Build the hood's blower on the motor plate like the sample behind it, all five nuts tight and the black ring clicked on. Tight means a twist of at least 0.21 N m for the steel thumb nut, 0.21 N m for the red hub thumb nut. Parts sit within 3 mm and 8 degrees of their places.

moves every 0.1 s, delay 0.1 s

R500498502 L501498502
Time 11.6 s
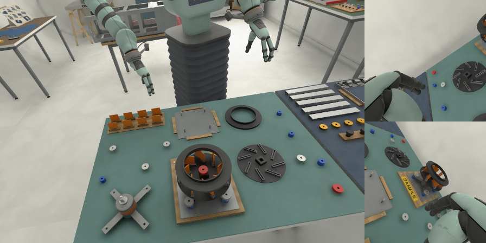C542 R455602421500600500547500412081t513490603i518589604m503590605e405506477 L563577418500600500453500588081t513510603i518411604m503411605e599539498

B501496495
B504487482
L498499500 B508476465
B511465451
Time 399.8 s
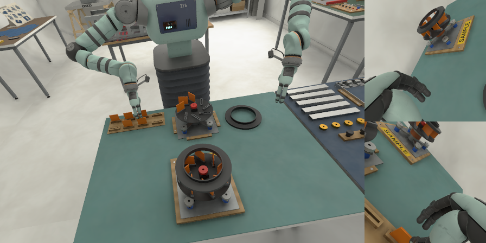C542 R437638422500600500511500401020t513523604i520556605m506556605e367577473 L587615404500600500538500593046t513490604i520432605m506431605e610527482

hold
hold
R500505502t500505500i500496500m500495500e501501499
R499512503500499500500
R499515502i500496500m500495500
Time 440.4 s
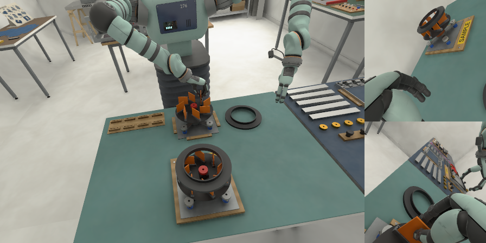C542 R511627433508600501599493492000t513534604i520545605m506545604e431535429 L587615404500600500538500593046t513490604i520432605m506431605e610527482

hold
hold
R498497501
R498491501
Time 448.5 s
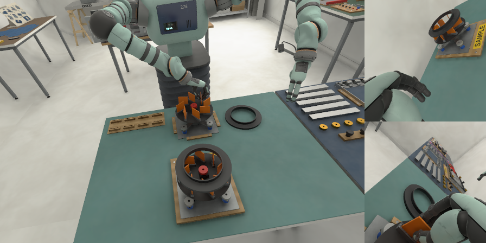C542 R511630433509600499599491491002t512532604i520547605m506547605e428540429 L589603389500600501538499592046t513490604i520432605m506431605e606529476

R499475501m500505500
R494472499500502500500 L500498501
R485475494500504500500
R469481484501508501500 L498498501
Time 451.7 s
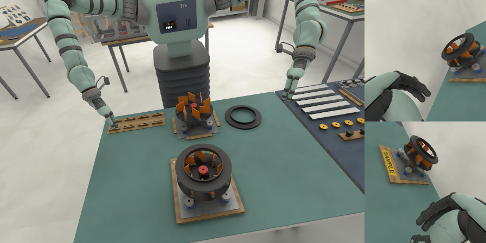C542 R423616381500600500562500421014t512526604i520553605m506553605e390519446 L578595379485597479543526587046t513490604i520432605m506431605e606532475

L495476482479492508500e507521505
L506478484481487505500
L515483488486483503500e507521507
L523491494492481500500e507521508
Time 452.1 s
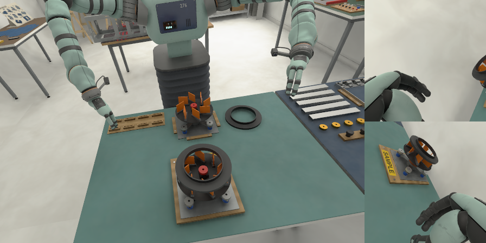C542 R423615381500600500562500421014t512526604i520553605m506553605e390519446 L576586370480584449529555578046t513490604i520432605m506431605e609540478

L527501502500480497500e507521509
L528509511508482496500e507520510
L524518520514487495500e507519512
L517522527519493495500e506517512
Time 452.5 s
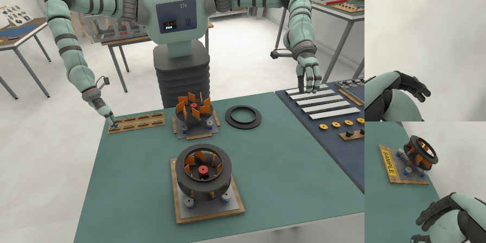C542 R423616381500600500562500421014t512526604i520553605m506553605e390519446 L588586370499583445508555583046t513490604i520432605m506431605e613548482

L510522532521499495500e505513510
L502520536522505496500e505512511
L496516537521510498500e505510512
L492511536519513500500e504509511
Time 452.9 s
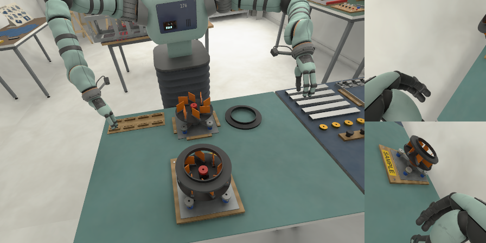C542 R423616381500600500562500421014t512526604i520553605m506553605e390519446 L593596384506596472508527596046t513490604i520432605m506431605e616554489

L491506533515515501500e503509509
L490503529512515501500e502507507
L491501523509513501500e501505504
L493499516506510502500e500504501
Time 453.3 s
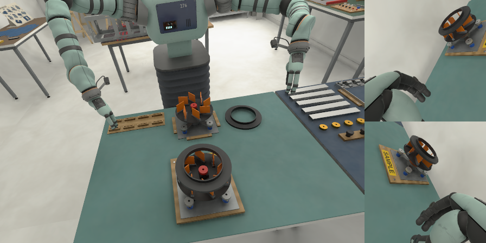C542 R423616381500600500562500421014t512526604i520553605m506553605e390519446 L589600399502600494529505596046t513490604i520432605m506431605e618557493

L496498510503506501500e500502500
hold
hold
hold
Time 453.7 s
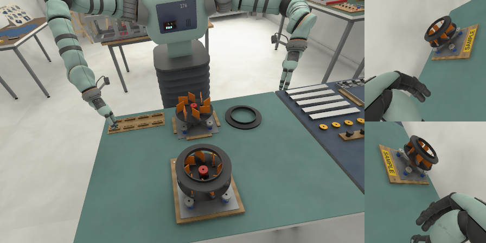C542 R423616381500600500562500421014t512526604i520553605m506553605e391519446 L587601403500600500538500592046t513490604i520432605m506431605e618558495

L498506507500502501500
L495515515499506502500
L493525523497510504500
L491534530496513505500
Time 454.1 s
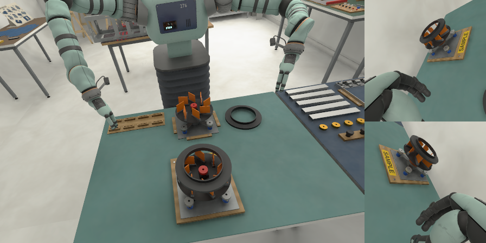C542 R423616381500600500562500421014t512526604i520553605m506553605e390519446 L585605407498600498544502590046t513490604i520432605m506431605e619559497

L489539535496515504500
L488541536496516504500
L488542535495517505500
L488542535495516504500
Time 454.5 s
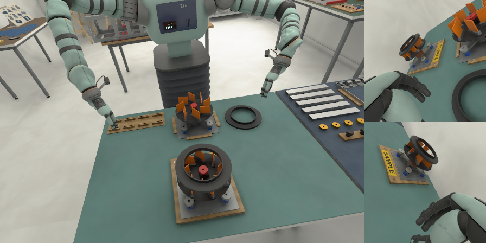C542 R423615381500600500562500421014t512526604i520553605m506553605e390519446 L580623422491599493563511577046t513490604i520432605m506431605e620567509

L490543532495514503500
L492541527495512503500
L494533518497508502500
L497523509499504500500
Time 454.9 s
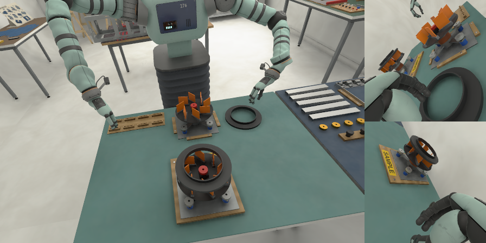C542 R423616381500600500562500421014t512526604i520553605m506553605e391519446 L575642434483598488575520562046t513490604i520432605m506431605e617580519

L499512503
L499502501500501500500
hold
hold
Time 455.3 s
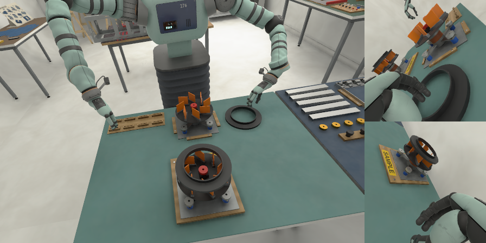C542 R423616381500600500562500421014t512526604i520553605m506553605e391519446 L575647435483598488577521560046t513490604i520432605m506431605e615585520

hold
R500498501
L500499500
hold
L500498500
hold
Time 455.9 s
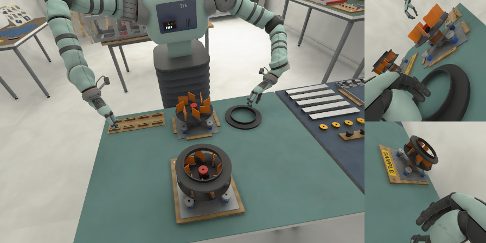C542 R423615381500600500562500421014t512526604i520553605m506553605e391519446 L575647435483598488577521560046t513490604i520432605m506431605e615585520

hold
hold
L499504501t500495500i500505500m500505500
L499511502
L500514502t500495500i500505500m500505500
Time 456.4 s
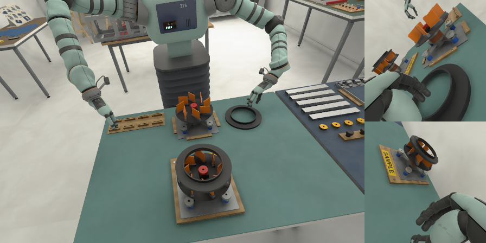C542 R423615381500600500562500421014t512526604i520553605m506553605e391519446 L575647435483598488577521560045t513490604i520432605m506432605e614586520

L500514501t500496500i500505500m500505500
L500510501t499496500i500505500m500505500
L499506501i500505500m500505500
L500503501t500496500i500505500m500505500
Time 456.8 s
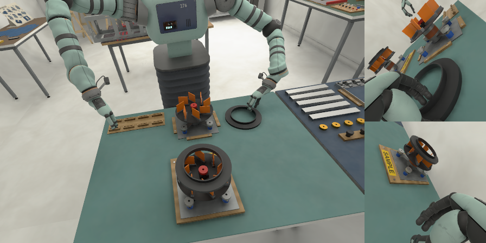C542 R423615381500600500562500421014t512526604i520553605m506553605e391519446 L575654435483598488577521560033t513484604i520439605m506438605e612590519

Lt500496500i500505500m500505500
Li500505500m500505500
Lt500501500i500501500m500505500
Lt500495499i500502499m500502499
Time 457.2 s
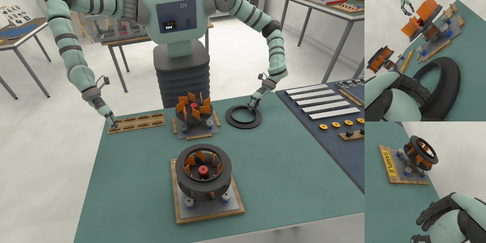C542 R423615381500600500562500421014t512526604i520553605m506553605e391519446 L575654435483598488577520560025t513482604i520444606m506444606e612590519

Lt501488498i499505499m499504498
Lt501483496i499507498m499506497
L499497501i499507498
L499492501t501484496i499509498m500509497
L500483500
L499474500
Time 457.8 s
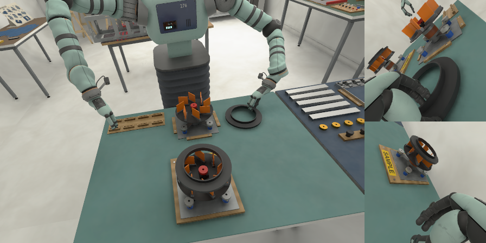C542 R423616381500600500562500421014t512526604i520553605m506553605e391519446 L575653435483598488577520560022t513480604i520445605m505444605e612589519

L496462501t501484496
L494453501
L489451501
L483452500
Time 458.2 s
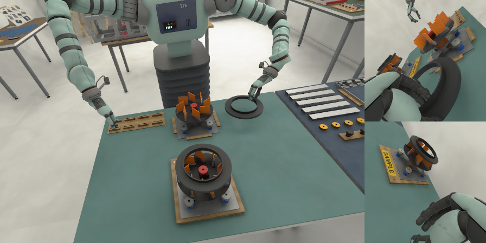C542 R423615381500600500562500421014t512526604i520553605m506553605e391519446 L573636435484598488577520560022t513480604i520445606m506445605e617580520

L475455500
L469460500
L462469499
L455479499
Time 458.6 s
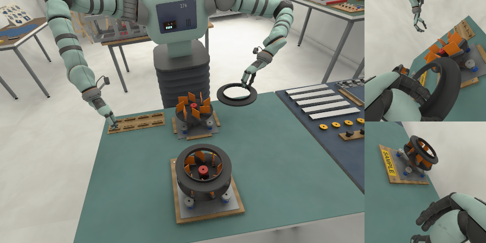C542 R423615381500600500562500421014t512526604i520553605m506553605e391519446 L561618434484598488577520560022t513480604i520445606m506445605e621569517

L451487500
L450493500
L450497500
L449498500
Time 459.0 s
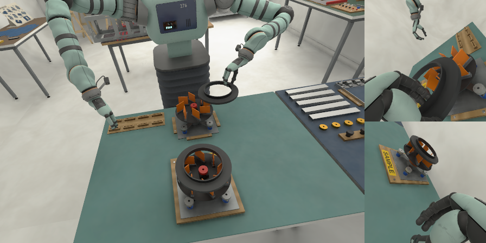C542 R423616381500600500562500421014t512526604i520553605m506553605e391519446 L540614433484598488577520560022t512480604i520445606m506445605e618572505

L450501500
L453504500e470531472
L465508500
L479511501
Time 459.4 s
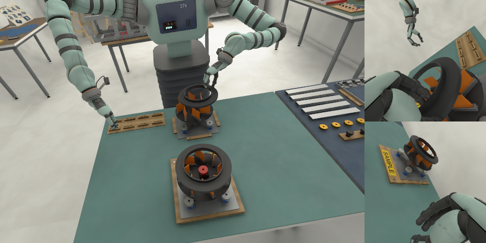C542 R423616381500600500562500421014t512526604i520553605m506553605e391519446 L519615432484598488577520560022t512480604i520445606m506445605e607585491

L491508502
L499503502
L501500501
hold
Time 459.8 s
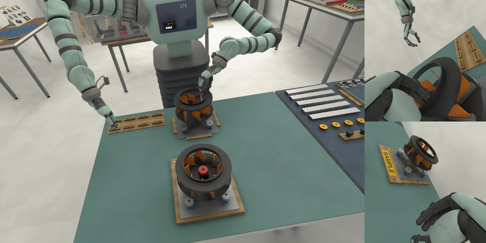C542 R423615381500600500562500421014t512526604i520553605m506553605e391519446 L516619432484598488577520560022t512480604i520445606m506445605e603590489

hold
L500502501501500501500
L501506501502500502500
L501508501
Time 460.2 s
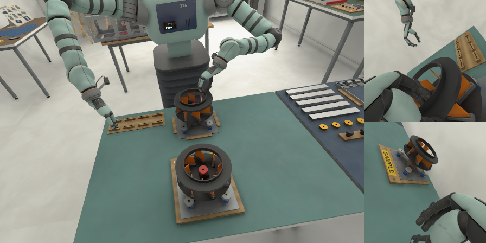C542 R423616381500600500562500421014t512526604i520553605m506553605e391519446 L515620432482598489577520560022t512480604i520445606m506445605e603590489

L501507501
hold
hold
L500499501
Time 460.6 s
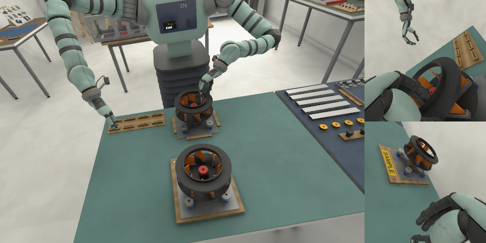C542 R423615381500600500562500421014t512526604i520553605m506553605e391519446 L516623432482598490577521560022t512480604i520445606m506445605e602591491

hold
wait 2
Lt501491499i500504499m500504499
Lt500501500i500501500m500501500
L500498501i500499500m500499500
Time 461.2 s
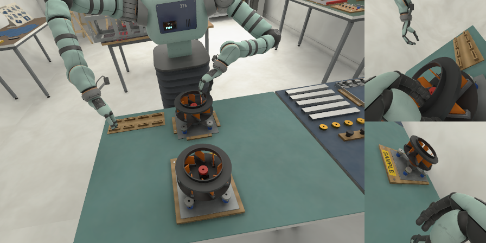C542 R423616381500600500562500421014t512526604i520553605m506553605e391519446 L516623432482598490577521560023t512480604i520445606m506445605e602591491

Lt500501500i500498500m500498500
L500498501t500501500i500497500m500497500
L500496501t500502500i500497500m500497500
L500488501t500508500i500490500m500491500
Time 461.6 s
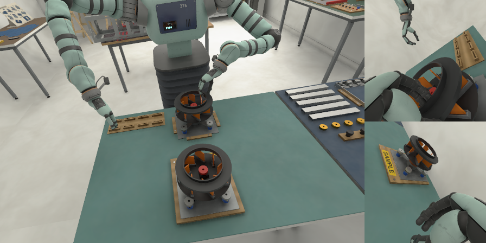C542 R423616381500600500562500421014t512526604i520553605m506553605e391519446 L516623432482598490577521560027t512483605i520443606m506443606e602591491

L499481500500500499500t500513500i500486500m500486500
L492481495502500497500t501516500i500482500m500483500
L483486489503500494500t501518499i500482499m500482499
L475493483505500491500t501517498i500483499m500482499
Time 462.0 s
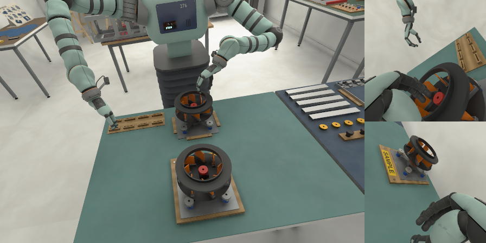C542 R423615381500600500562500421014t512526604i520553605m506553605e391519446 L514617431484598491577518561051t512494605i520430606m506430606e602588486

L470498480506500490500i500487498m500486499
L474499483504500491500
L483499490503500494500
L492498497501500497500
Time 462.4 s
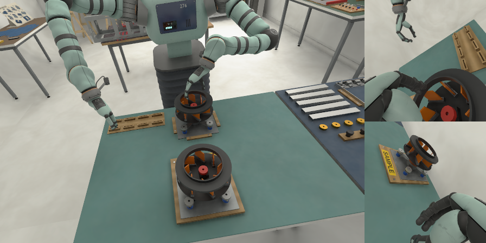C542 R423616381500600500562500421014t512526604i520553605m506553605e391519446 L504616422497600499579503562081t513510603i520413605m506412605e589584468

hold
hold
hold
L501499500
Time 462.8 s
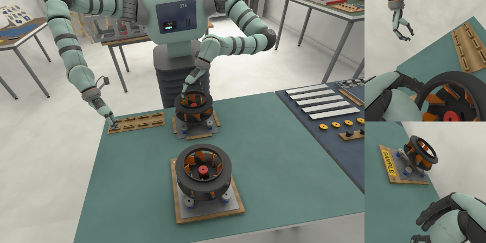C542 R423615381500600500562500421014t512526604i520553605m506553605e391519446 L501615421500600500579500562081t513511603i520414605m506411605e586583466

L500499500
hold
hold
hold
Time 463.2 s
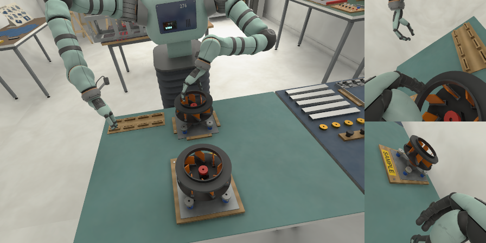C542 R423616381500600500562500421014t512526604i520553605m506553605e391519446 L501616421500600500579500562081t513511603i520414605m506411605e586583466

Lt500504499i500491497m499497499
Lt500511495i499484492m499491496
Lt499516490i498479487m498484490
Lt499516488i498481486m498482488
Lt499511490m499486489
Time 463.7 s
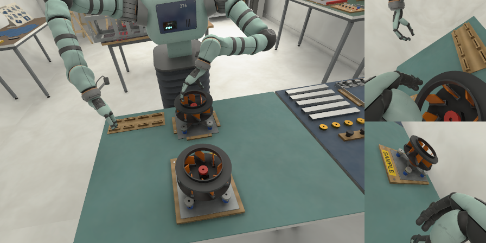C542 R423616381500600500562500421014t512526604i520553605m506553605e391519446 L501616421500600500579500562081t513523597i519399598m505400599e586583466

Lt499506494
Lt501503497m500497497
Lt501501499
L501501501
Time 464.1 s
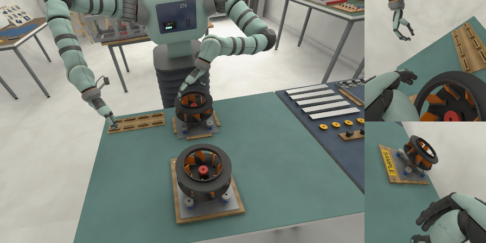C542 R423616381500600500562500421014t512526604i520553605m506553605e391519446 L501616421500600500579500562081t512531589i518390590m504389591e586583466

L501509501
L501516501
L500518501
L500517501
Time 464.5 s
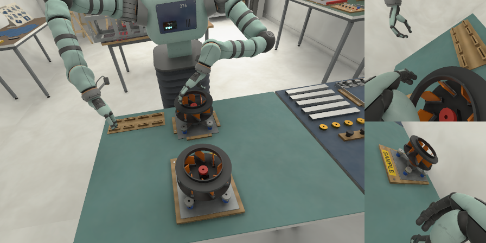C542 R423616381500600500562500421014t512526604i520553605m506553605e391519446 L502621421500600500579500562081t513531589i518390589m504389591e586585467

L501512501
L501508502
L500508502
L500510501
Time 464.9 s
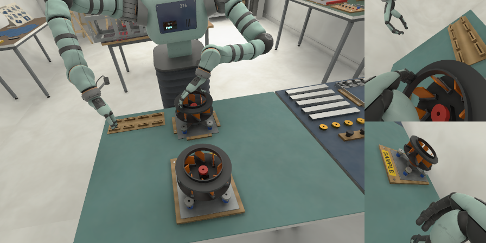C542 R423615381500600500562500421014t512526604i520553605m506553605e391519446 L502625421501600500579499562081t513532588i518390589m504389590e585588468

L500512500
L500514500500500501500t500499501
Lm500502502
hold
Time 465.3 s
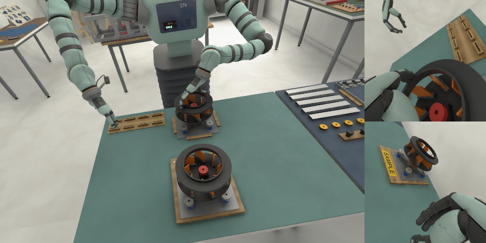C542 R423615382500600500562500421014t512526604i520553605m506553605e391519446 L502626422501600501579498561081t513532588i518389589m503387589e585588468

L499513499
Li500501501m501503504
L499510499t500495505i500505504m500506506e499511508
L499500499t500490509i500510508m500511510
L499490500t500488510i500512509m500513510
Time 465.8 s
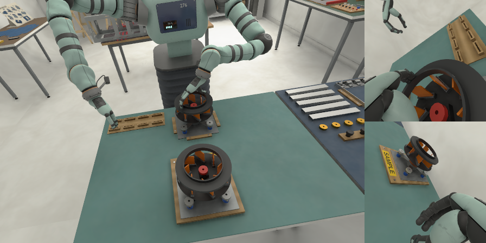C542 R423615382500600500562500421014t512526604i520553605m506553605e391519446 L502626421501600501579498561081t513532588i518391591m503388591e584589468

L500478500t500490509i500503503m500514510
L504472504498500503500t500500501i500497497m500514508
L513478513496500505500t500503497i500503502m500501500
L522488519495500507500t500499500i500509505m500501499
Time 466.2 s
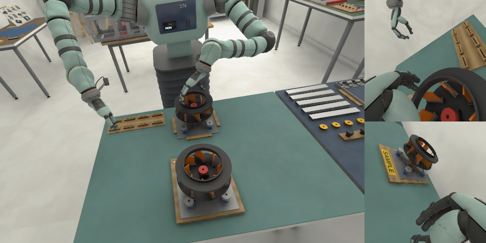C542 R423616381500600500562500421014t512526604i520553605m506553605e391519446 L502617421499600499579502561081t513525596i518395594m503404602e586585467

L526495520494500508500t500503497i500503502m500497498
L526499519494500508500t500497502i500503502m500509505
L523501516495500507500t500493504i500506504m500511505
L518501512496500505500t500489507i500511507m500512504
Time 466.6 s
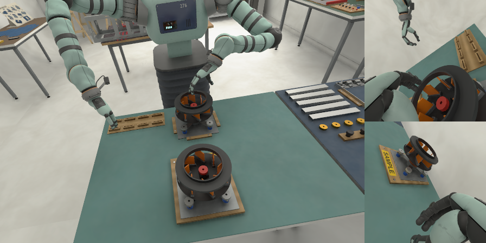C542 R423615381500600500562500421014t512526604i520553605m506553605e390519446 L513616430487599490578516561081t513526595i518401598m503406603e599587481

L509500508498500503500t500489506i500513506m500512501
Lt500490505i500514503m500512500
Lt500492504i500511502m500512500
Li500509500m500510500
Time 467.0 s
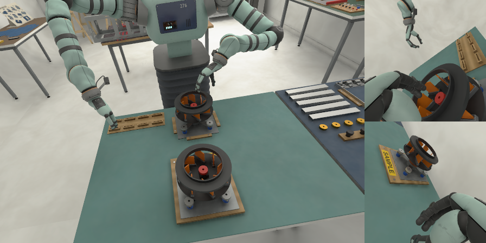C542 R423615381500600500562500421014t512526604i520553605m506553605e391519446 L516616432484598487577521560081t513513602i518417605m503421605e604588489

Lt500491502i500506500m500505500
Lt500489501i500505500m500504500
Li500506500m500502500
Lt500490500i500505500
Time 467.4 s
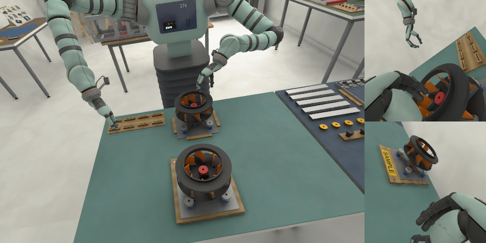C542 R423615381500600500562500421014t512526604i520553605m506553605e391519446 L516616432484598487577521560063t513502605i518425605m503428605e604588489

Lt500497500i500503500m500502500
Lt500491501i500507500m500503500
Lt500497500i500501500m500499500
L500500501t500497500i500502500m499500500
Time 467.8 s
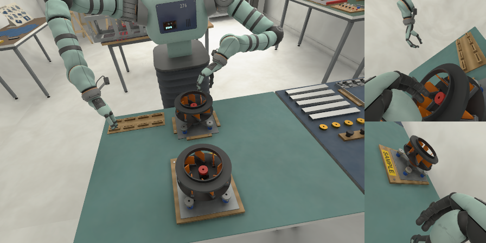C542 R423615381500600500562500421014t512526604i520553605m506553605e391519446 L516616432484598487577521560051t513495605i518431605m504431605e604588489

Lt500492500i500504500m500502500
Lt500499500i500498500m500499500
hold
Lt500501500i500501500m500501500
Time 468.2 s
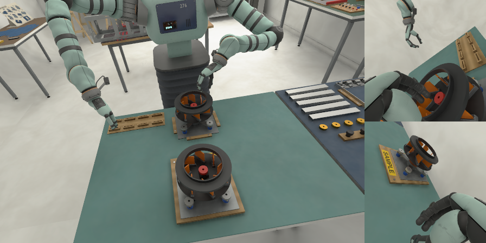C542 R423615381500600500562500421014t512526604i520553605m506553605e391519446 L516616432484598487577521560046t513490605i518432605m503431605e604588489

L501503501t500496500i500505500m500505500
L501509501t500496500i500505500m500505500
L500512501500501500500t500496500i500505500m500505500
L500512501t500496500i500505500m500505500
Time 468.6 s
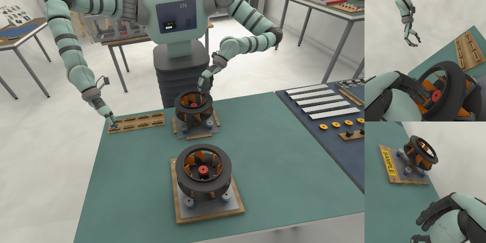C542 R423616381500600500562500421014t512526604i520553605m506553605e391519446 L516619432484598488577521560041t513488605i518435605m503434605e603589490

L500510501t500496500i500505500m500505500
L500507501t500496500i500505500m500505500
Lt500495500i500505500m500505500
L501500501t500495500i500505500m500505500
